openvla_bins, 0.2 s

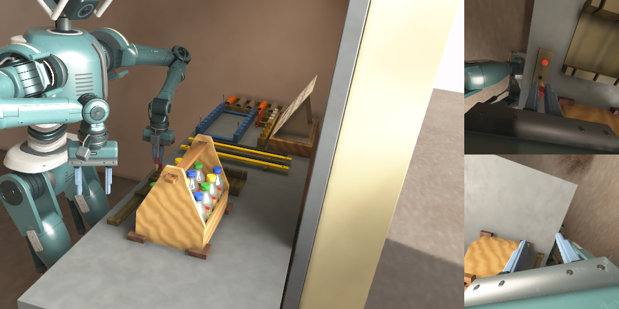R -343 85 1049, -12 91 40, -96 0 -29, 56. L -282 19 1600, -12 91 39, 96 20 -18, 12. Base. Camera 1539, 12 -91 -40

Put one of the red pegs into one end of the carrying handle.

128 128 128 128 128 128 130 148 107 109 128 128 128 1 128 128 128
